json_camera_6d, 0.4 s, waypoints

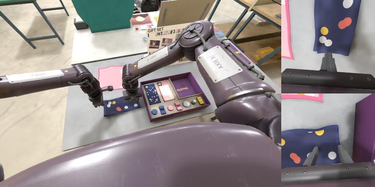R -51 50 738, 0 50 87, 97 -21 12, 54. L -248 67 695, 0 50 87, 24 84 -48, 0. Base. Head -14 60. Camera 691, 0 -50 -87
{"right": {"position": [-0.051, 0.050, 0.738], "rotation": [-0.241, -0.840, 0.485, 0.971, -0.207, 0.124], "gripper": 0.054}, "left": {"position": [-0.248, 0.067, 0.695], "rotation": [0.971, -0.207, 0.122, 0.240, 0.841, -0.485], "gripper": 0.000}, "base": [0.000, 0.000, 0.000], "head": [-0.246, 1.048]}

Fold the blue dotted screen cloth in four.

{"right": {"position": [-0.051, 0.053, 0.742], "rotation": [-0.237, -0.842, 0.485, 0.972, -0.203, 0.123], "gripper": 0.054}, "left": {"position": [-0.247, 0.067, 0.696], "rotation": [0.970, -0.207, 0.128, 0.243, 0.844, -0.478], "gripper": 0.000}, "base": [0.000, -0.001, 0.000], "head": [-0.258, 1.043]}
